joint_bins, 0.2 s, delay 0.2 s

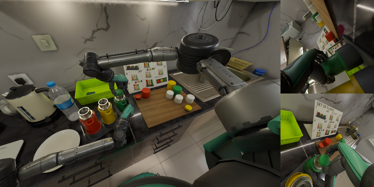R joints 102 21 -101 94 70 -106 127, 496 -81 219, -1 0 -100, 54 -84 0, 37, tips 13 20 125, 24 73 126, 6 71 125, -10 43 57, -22 42 51. L joints 55 20 -99 100 -41 -62 15, 491 -83 115, 98 21 -8, -21 98 0, 61, tips 15 -7 125, 20 -83 125, 4 -83 125, -13 -83 122, -27 -83 109. Torso joints 350. Base. Head -23 40. Camera 93 -33 554, 68 -30 -67, -39 -92 1

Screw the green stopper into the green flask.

135 127 122 128 134 132 129 64 124 121 129 128 131 129 128 130 129 129 128 128 128 128 128 130 129 128 131 130 126 127 124 126 153 134 128 116 130 128 120 130 128 125 128 128 127 128 126 128 128 128 128 128
